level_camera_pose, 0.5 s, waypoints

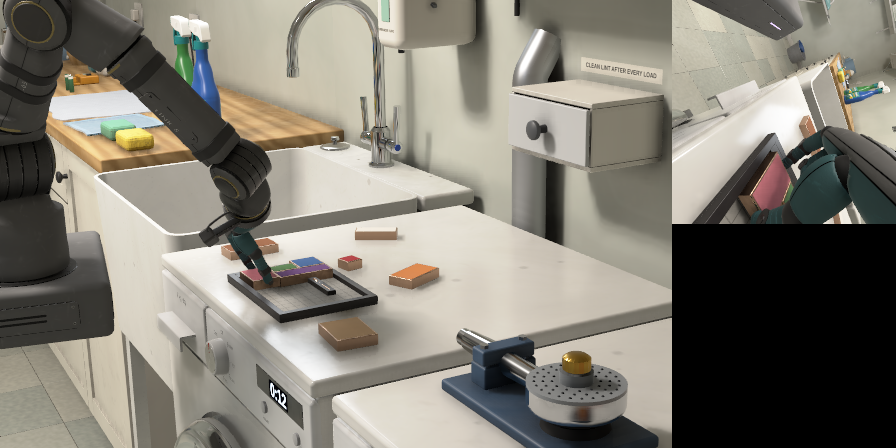R -131 497 1543, 33 93 16, -44 0 90, 34, tips 13 8 105, 13 71 105, 5 38 53. Base. Camera 1373, -1 27 96, 100 4 0
R467624636533593516456500590034t500500500i500500500m500500500 B500500500

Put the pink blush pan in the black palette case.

R467624636533593516457500590038t500497500i500503500 B501500500
